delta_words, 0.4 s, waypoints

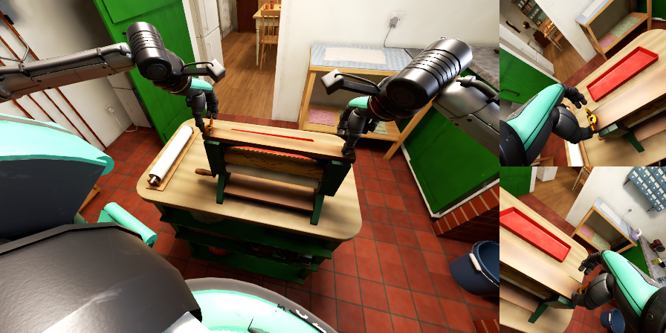R 222 297 339, -1 100 1, 25 0 97, 46, tips 15 16 125, 24 77 125, 6 77 125, -10 40 66, -22 39 60. L -120 296 425, -1 100 -1, -25 -1 -97, 46, tips 15 -16 124, 24 -77 125, 6 -77 125, -10 -41 66, -21 -39 60. Base. Head 32 47. Camera 561, -1 75 66, 100 2 0

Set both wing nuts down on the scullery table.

R right 25 down 1 near 2 tipaway 0 open 1t500500500i500500500m500500500r500501500l500500500 L right 25 near 2 tipaway 0 open 1t500500500i500500500m500500500r500500500l501501501 B500501500
